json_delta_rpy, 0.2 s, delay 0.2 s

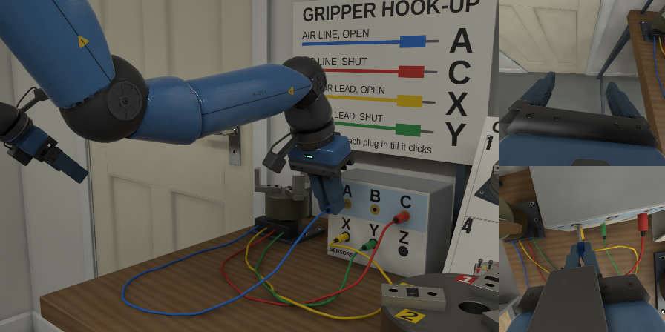R 678 -306 966, 39 -3 -92, -8 -100 0, 13. L 517 211 987, 73 -8 -68, -18 -98 -8, 94. Base. Camera -97 -754 1209, 76 61 -20, 63 -78 -1

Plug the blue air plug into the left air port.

{"right": {"position": {"x": 4.7, "y": 0.1, "z": -0.6}, "grip": 0.00}}
